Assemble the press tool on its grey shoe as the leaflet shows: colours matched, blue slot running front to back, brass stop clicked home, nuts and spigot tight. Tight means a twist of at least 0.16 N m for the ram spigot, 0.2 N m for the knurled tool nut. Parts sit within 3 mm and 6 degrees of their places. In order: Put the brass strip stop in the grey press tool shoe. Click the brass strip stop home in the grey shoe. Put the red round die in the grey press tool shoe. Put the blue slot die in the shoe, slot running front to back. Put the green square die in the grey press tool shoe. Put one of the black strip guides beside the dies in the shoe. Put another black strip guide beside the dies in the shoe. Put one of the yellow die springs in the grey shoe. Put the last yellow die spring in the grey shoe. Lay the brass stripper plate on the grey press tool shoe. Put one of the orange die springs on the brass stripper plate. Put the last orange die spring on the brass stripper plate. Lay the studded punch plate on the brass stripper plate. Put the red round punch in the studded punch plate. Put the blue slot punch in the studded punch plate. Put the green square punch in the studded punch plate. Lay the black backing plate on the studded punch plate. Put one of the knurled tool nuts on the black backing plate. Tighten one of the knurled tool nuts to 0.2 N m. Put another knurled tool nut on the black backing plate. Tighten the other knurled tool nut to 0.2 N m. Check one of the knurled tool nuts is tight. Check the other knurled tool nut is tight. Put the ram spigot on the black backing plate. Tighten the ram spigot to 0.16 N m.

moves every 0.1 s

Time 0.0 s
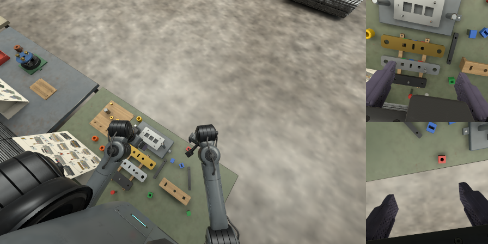C569 R520690294500600500417500556094e529647204 L439687297500600500583500444094e406640215

hold
L501500501
L503501503501501500500
L506503507502501500500
L511505513504502500500e503504507
L516506518505503500500e505506510
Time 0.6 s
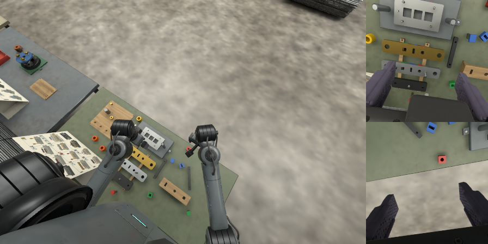C569 R520690294500600500417500556094e529647204 L442688300500600503582502443094e406641217

L522508522506503500500e506507514
L528508526508504499500e506508517
L535508530510505497500e508509520
L542508532511507496500e510510523
L550507533511508495500e511510527
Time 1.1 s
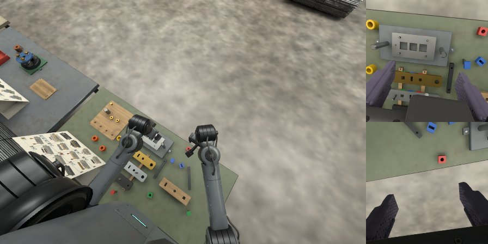C569 R520690294500600500417500556094e529647204 L459693315504598519577509436094e410646228

L558505533511509492500
L565504530511510490500e514508532
L571503525510511488500e512506535
L575501520509512486500e514505537
L578500512506514484500e517503539
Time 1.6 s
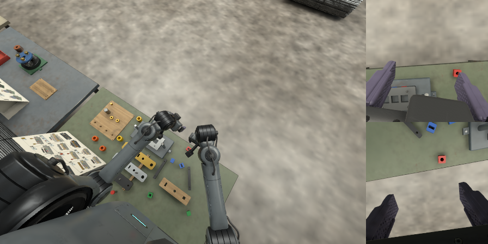C569 R520690294500600500417500556094e529647204 L495695330527590534565509425094e417650248

L578501501501516483500e518500542
L574502491497518484500e518497545
L567504482494519487500e518494547
L557508475493522491500e517490549
L544513474496524495500e516486548
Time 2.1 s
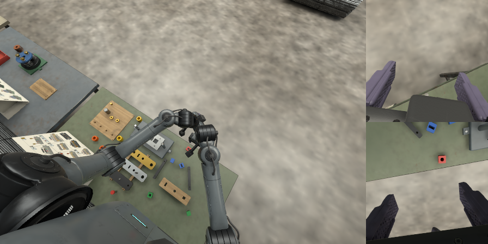C569 R520690294500600500417500556094e529647204 L533697324557581515536492407094e427647273

L531519480502525500500e513484544
L519524489510524503500e510484537
L510527498515523505500e507484531
L504529504518522505500e507485527
L500527509519521505500e506485524
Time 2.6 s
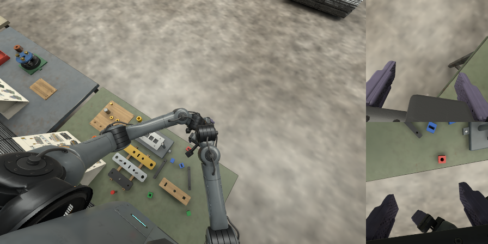C569 R520690294500600500417500556094e529647204 L543710319556583505493511401094e432639292

L499522509518519505500e507484523
L501516505513517504500e510483524
L504510498507514504500e514481523
L505504491502510504500e517479523
L504500485496507505500e521477522
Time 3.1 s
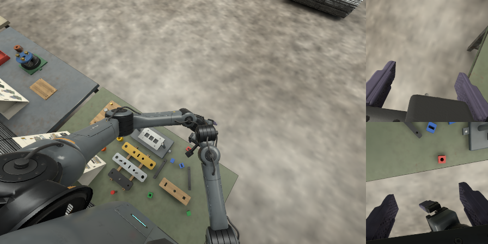C569 R520690294500600500417500556094e529647204 L545718320551586507463529412094e439629305

L500499483493504508500e523476520
L494497485492501510500e524474519
L488497489492498512500e522474517
L482497495493496514500e521475515
L479496501495494514500e519475513
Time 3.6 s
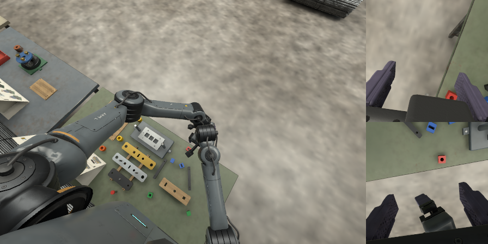C569 R520690294500600500417500556094e529648204 L541717314536593495459511410094e451616315

L477495507497493514500e517476511
L476494511499493514500e515478509
L477494513500493513500e513480507
L478493514501493511500e511481506
L480494514502493510500e509483505
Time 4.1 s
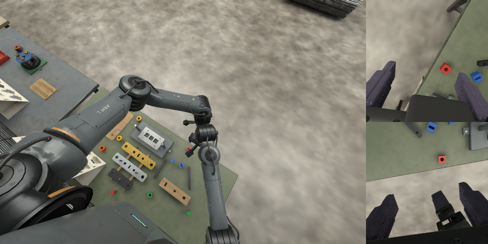C569 R520690294500600500417500556094e529647204 L527714320511599496471500404094e457604320

L483494512502494508500e508487504
L487495510502495507500e506490502
L490496508501496505500e505493501
L494497505501498503500
hold
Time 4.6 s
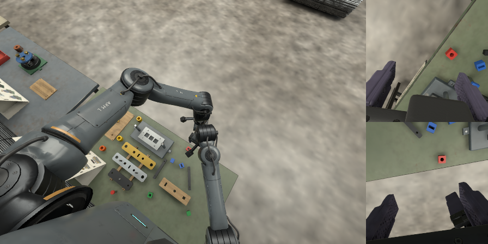C569 R520690294500600500417500556094e529647204 L520711325500600500480500402094e460599321

hold
L500500500
R501500500
R504499501501499498500
R508498503503498496500
R513496505504498494500
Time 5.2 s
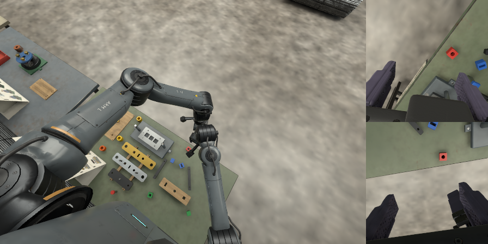C569 R521690294502600501417501555094e532648204 L520711325500600500480500402094e460599322

R519495506505497491500
R523493508507494489500
R525491511509492488500
R526488514511490487500
R526484518513486485500
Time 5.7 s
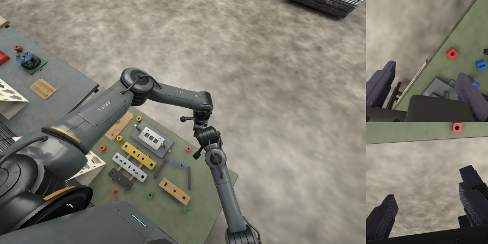C569 R534685300523596518412512545094e548646204 L520711325500600500480500402094e460599322

R522481522514481484500
R517481523514477485500
R511483521513473486500e550475507
R507487515510470488500e551469509
R506492507505469489500e549465506
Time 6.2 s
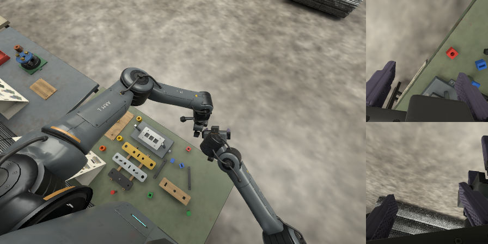C569 R542676310530579553405531507094e576633207 L520711325500600500480500402094e460599322

R508500497501470490500e545462502
R512507486497472491500e544459499
R520513475493474493500e541457496
R528516466488477494500e538457491
R534517456485480495500e533456488
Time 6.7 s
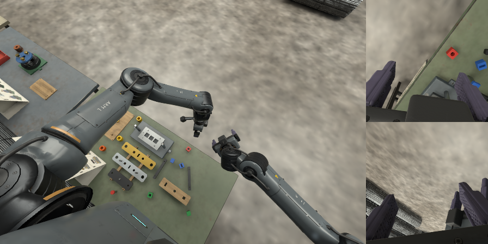C569 R551680301513580558421544458094e600611206 L520711325500600500480500402094e460599322

R538516449483484497500e529456485
R542515443481488498500e525457483
R541511439481492499500e521460481
R539506438481495500500e517463480
R535503440482497501500e512468481
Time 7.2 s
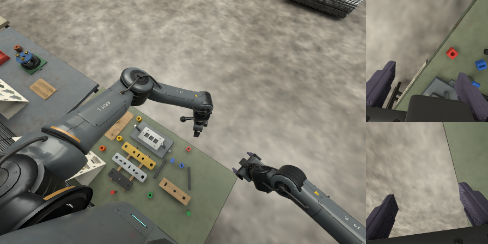C569 R573687269506595531434527430094e613588196 L520711325500600500480500402094e460599322

R530500444483500502500e510473480
R523498448485501503500e506479482
R518496455487502503500e505481484
R513496463489502503500e503486487
R509496472492502502500e502489490
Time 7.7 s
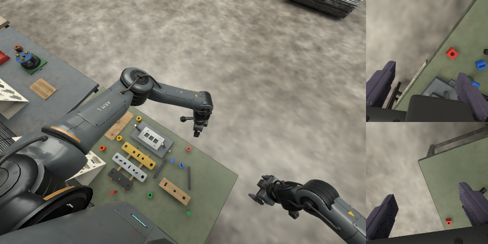C569 R585686243501600506432505427094e616577185 L520711325500600500480500402094e460599322

R506497480494501501500e502492493
R503499489497501501500e500496498
Re500499499
R500500500
hold
hold
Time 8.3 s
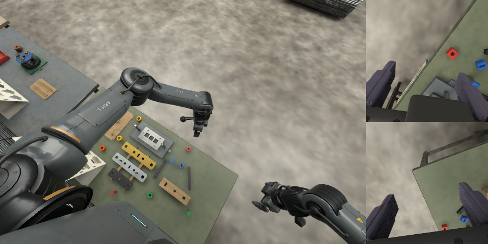C569 R587685237500600500430500428094e617574183 L520711325500600500480500402094e460599322

B500501499
B496505493
B490514481
B483525466
B477535453
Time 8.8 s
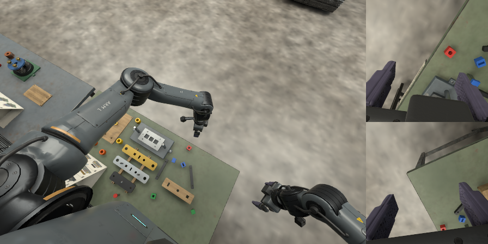C569 R587685237500600500430500428094e619574186 L520711325500600500480500402094e460599321

B473543443
B470549436
B468553431
B467554429
B467553430
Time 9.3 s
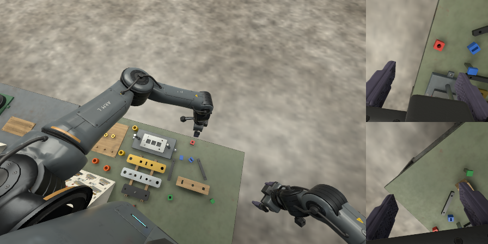C569 R587685237500600501430500428094e621574187 L520711325500600500480500402094e461599321

B469550434
B472545440
B477537450
B482528461
B488519474
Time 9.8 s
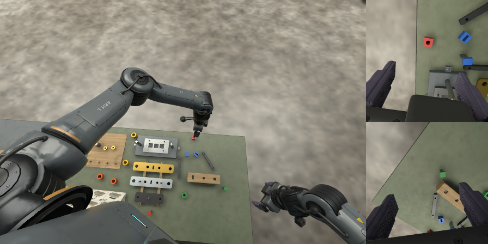C569 R586685237500600501430500428094e618574184 L520711325500600500480500402094e460599321

B494509488
L501500501
hold
hold
hold
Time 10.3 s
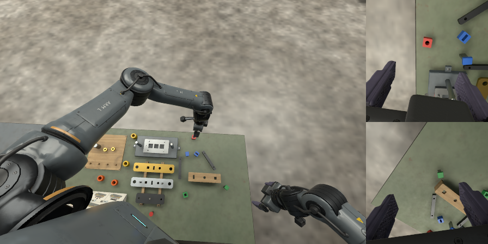C569 R587685237500600500430500428094e617574183 L520711325500600500480500402094e460599322

hold
hold
R500503500 L500503500
R500509500e500509500 L500509500e500509500
R500515500e500516499 L500515500e499516501
R500521499e500521500 L499521499e500521500
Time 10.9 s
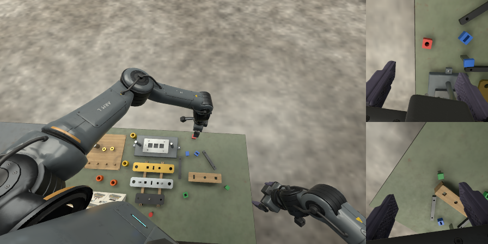C569 R587685237500600500430500428094e617573183 L520711325500600500480500402094e460598321

R500525500e500523501 L500525500e502523498
R500525500e500523502 L500526500e502523498
R500522500e500521500 L500522500e500521500
R500519501e500520500 L501519501e499520501
R500521500e500521500 L500520500e500521500
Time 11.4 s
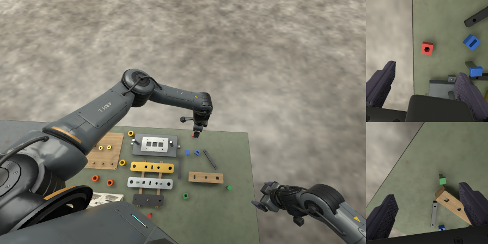C569 R587686237500600500430500428094e617574183 L520713325500600500480500402094e461598321

R500521500e500521500 L500520500e500521500
R500520500e500521500 L500520500e500521500
R500519500e500520499 L500520500e500520500
R500519500e500519499 L500519500e500519500
R500519500e500519500 L500519500e500519500
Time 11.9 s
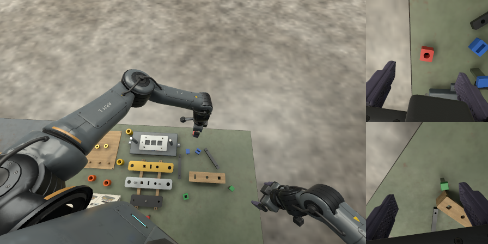C569 R587687237500600500430500428094e617574183 L520713325500600500480500402094e461599321

R500517500e500517500 L500516500e499518501
R500511500e501514498 L500511500e498514503
hold
hold
hold
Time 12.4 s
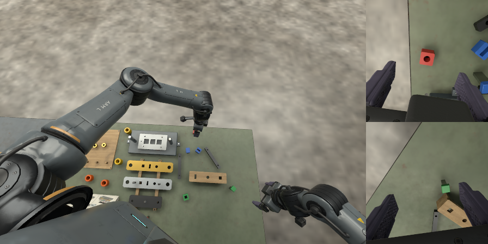C569 R587684237500600501430500428094e617574183 L520711325500600500480500402094e460598322

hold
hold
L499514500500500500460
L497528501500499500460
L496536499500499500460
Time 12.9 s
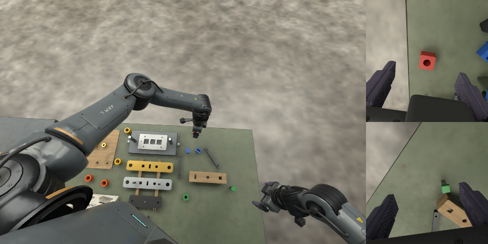C569 R587685237500600500430500428094e617574183 L519719325500600500481500402087e461602319

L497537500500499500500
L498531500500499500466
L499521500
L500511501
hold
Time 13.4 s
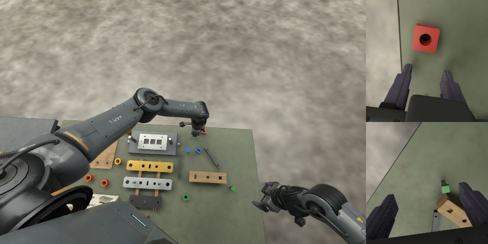C569 R587685237500600500430500428094e617574183 L519731325500600500482500402046e466611312

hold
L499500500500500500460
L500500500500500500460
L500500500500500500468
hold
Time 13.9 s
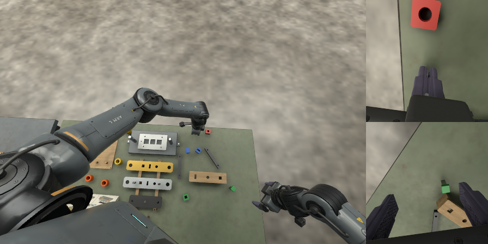C569 R587685237500600500430500428094e617574183 L519731325500600500481500402000e466611312

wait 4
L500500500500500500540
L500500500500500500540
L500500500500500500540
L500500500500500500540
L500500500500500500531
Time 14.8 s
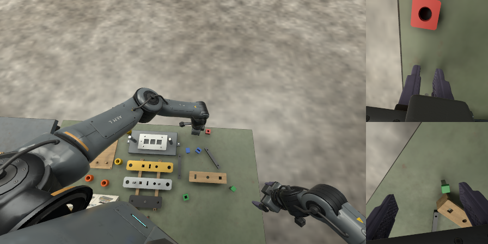C569 R587685237500600500430500428094e617574183 L519731325500600500482500402029e466611312

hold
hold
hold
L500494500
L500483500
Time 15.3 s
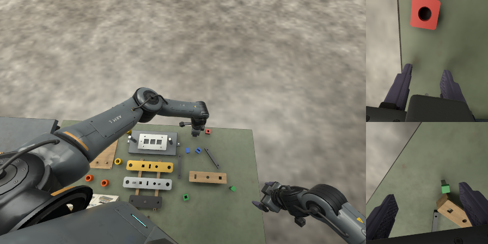C569 R587685237500600500430500428094e617574183 L519730325500600500481500402046e465610312

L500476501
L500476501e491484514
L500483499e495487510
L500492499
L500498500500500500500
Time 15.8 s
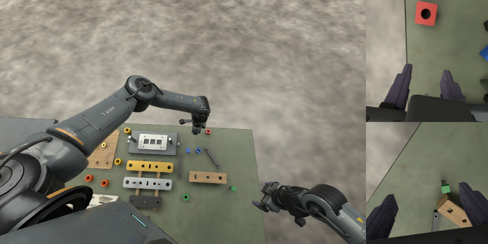C569 R587684237500600500430500428094e617574183 L519720325500600500481500402046e461604318

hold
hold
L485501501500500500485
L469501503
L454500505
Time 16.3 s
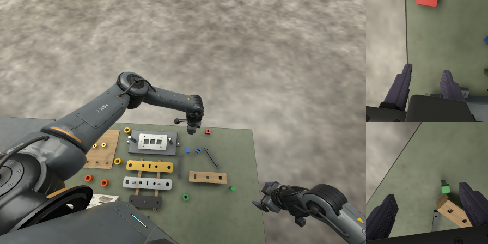C569 R587684237500600500430500428094e617574183 L510720326500600500481500402045e455603321

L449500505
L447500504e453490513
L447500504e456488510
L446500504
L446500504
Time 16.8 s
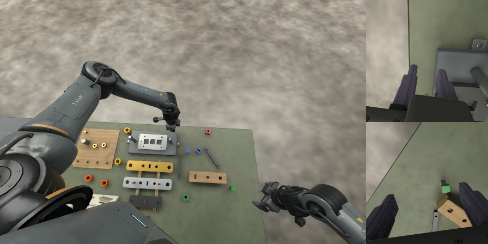C569 R587685237500600501430500428094e617574183 L480720329500600500481500402031e430598328

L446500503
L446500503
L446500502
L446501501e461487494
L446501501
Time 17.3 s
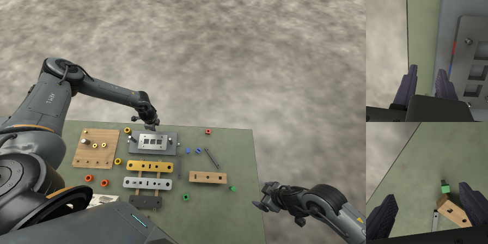C569 R587685237500600500430500428094e617574183 L450720330500600500481500402031e405593326

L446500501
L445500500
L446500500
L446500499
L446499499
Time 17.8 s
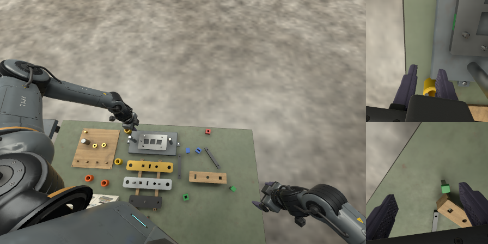C569 R587685237500600500430500428094e617574183 L423720330500600500481500402031e385587318

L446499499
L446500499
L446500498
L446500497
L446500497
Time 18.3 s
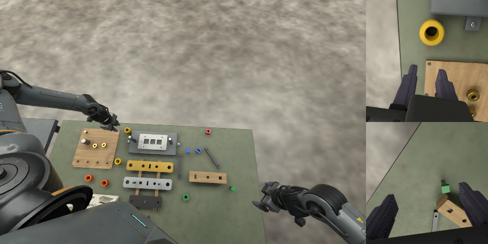C569 R587685237500600500430500428094e617574183 L391720329500600500481500402031e372581309

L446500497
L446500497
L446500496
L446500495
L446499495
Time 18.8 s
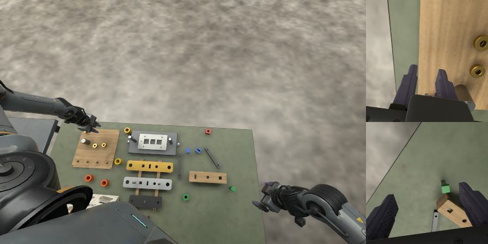C569 R587685237500600500430500428094e617574183 L361720327500600500481500402031e365578303

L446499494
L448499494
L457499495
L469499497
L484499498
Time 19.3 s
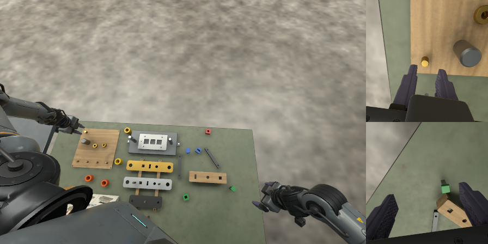C569 R587685237500600500430500428094e617574183 L338720325500600500481500402031e365581301

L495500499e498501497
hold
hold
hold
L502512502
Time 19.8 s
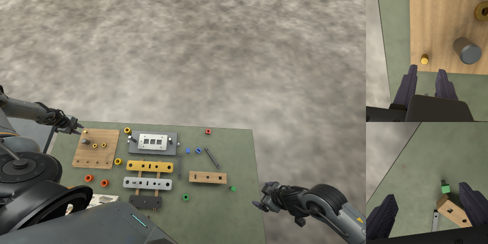C569 R587685237500600500430500428094e617574183 L338720325500600500482500402031e364581300

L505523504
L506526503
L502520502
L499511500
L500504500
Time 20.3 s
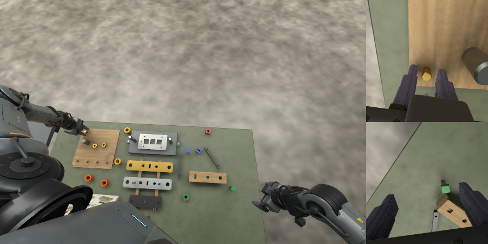C569 R587685237500600500430500428094e617574183 L339730326500600500482500402031e370593302

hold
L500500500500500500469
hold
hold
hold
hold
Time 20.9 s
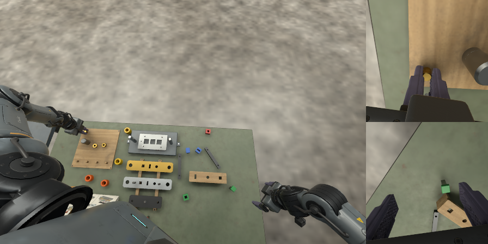C569 R587685237500600500430500428094e617574183 L339730326500600500482500402014e370593302

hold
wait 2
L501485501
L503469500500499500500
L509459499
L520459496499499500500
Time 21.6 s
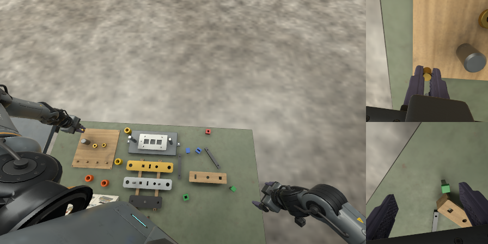C569 R587685237500600501430500428094e617574183 L341719326500600500483500402013e364580300

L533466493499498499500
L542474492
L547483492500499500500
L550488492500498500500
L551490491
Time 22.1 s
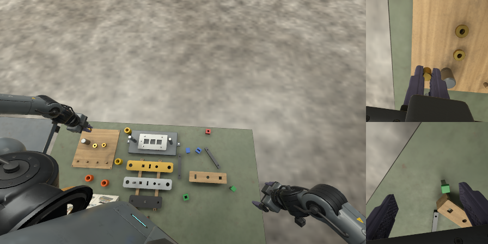C569 R587685237500600500430500428094e617574183 L363706322500600500486500401013e357566293

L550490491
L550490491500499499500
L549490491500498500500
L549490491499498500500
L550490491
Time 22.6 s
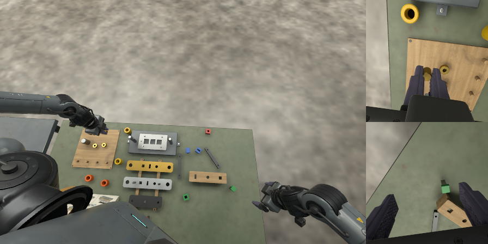C569 R587685237500600500430500428094e617574183 L391700317500600500488500401013e358566294

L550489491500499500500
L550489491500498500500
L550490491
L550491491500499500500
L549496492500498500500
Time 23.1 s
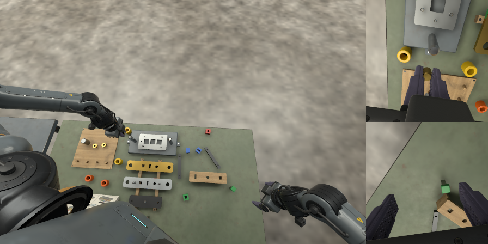C569 R587685237500600500430500428094e617574183 L418694311500600500491500400013e364573302

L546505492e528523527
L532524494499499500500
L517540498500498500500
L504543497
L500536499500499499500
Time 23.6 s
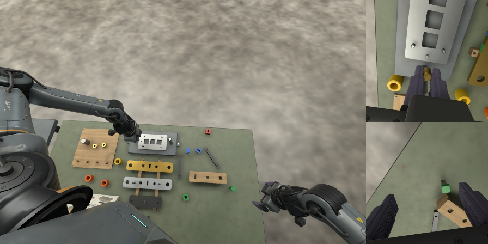C569 R587685237500600500430500428094e617574183 L433708309500600500494500400013e377587312

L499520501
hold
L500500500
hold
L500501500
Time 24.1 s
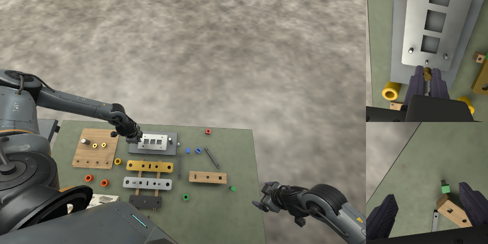C569 R587685237500600500430500428094e617574183 L433713309501600500494500400013e379590313

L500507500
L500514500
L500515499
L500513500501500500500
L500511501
